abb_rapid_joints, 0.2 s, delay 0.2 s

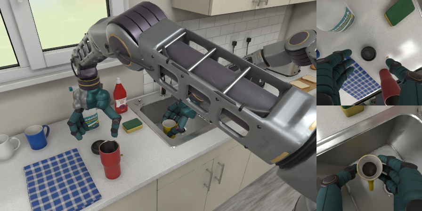R joints 27 78 28 64 -25 29 24, 912 -109 855, 29 48 -83, 86 -51 0, 70, tips 0 -49 232, 37 40 234, 0 49 235, -37 42 234. L joints 8 65 -2 51 -20 61 51, 898 317 1025, 1 0 -100, -64 -77 0, 122, tips 0 76 232, 37 -74 235, 0 -74 235, -37 -74 235. Torso joints 273. Camera 82 536 1672, 70 -47 -54, -56 -83 1
T_ROB_R: MoveAbsJ [26.6,78.4,28.0,64.3,-24.6,28.5,24.4], vmax, fine, tool0;
T_ROB_R: g_MoveTo 70.1;
T_ROB_R: Set_thumb [0.0,-48.9,231.6];
T_ROB_R: Set_index [36.8,40.5,233.8];
T_ROB_R: Set_middle [0.0,49.4,234.8];
T_ROB_R: Set_ring [-36.8,41.5,234.0];
T_ROB_L: MoveAbsJ [7.5,65.0,-2.1,51.3,-20.1,61.5,51.4], vmax, fine, tool0;
T_ROB_L: g_MoveTo 121.7;
T_ROB_L: Set_thumb [0.0,76.2,232.3];
T_ROB_L: Set_index [36.8,-73.8,234.7];
T_ROB_L: Set_middle [0.0,-73.8,234.7];
T_ROB_L: Set_ring [-36.8,-73.8,234.7];
Set_torso [272.5];

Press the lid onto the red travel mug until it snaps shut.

T_ROB_R: MoveAbsJ [27.7,81.9,29.8,61.6,-27.8,29.0,25.2], vmax, fine, tool0;
T_ROB_R: g_MoveTo 55.4;
T_ROB_R: Set_thumb [0.0,-23.7,225.5];
T_ROB_R: Set_index [36.9,30.2,231.6];
T_ROB_R: Set_middle [0.0,29.5,229.9];
T_ROB_R: Set_ring [-36.9,31.5,231.9];
T_ROB_L: MoveAbsJ [8.4,68.1,-2.4,50.1,-20.2,59.4,51.2], vmax, fine, tool0;
T_ROB_L: g_MoveTo 112.0;
T_ROB_L: Set_thumb [0.0,71.9,232.3];
T_ROB_L: Set_index [36.9,-69.8,234.7];
T_ROB_L: Set_middle [0.0,-69.8,234.7];
T_ROB_L: Set_ring [-36.9,-69.8,234.7];
Set_torso [274.2];
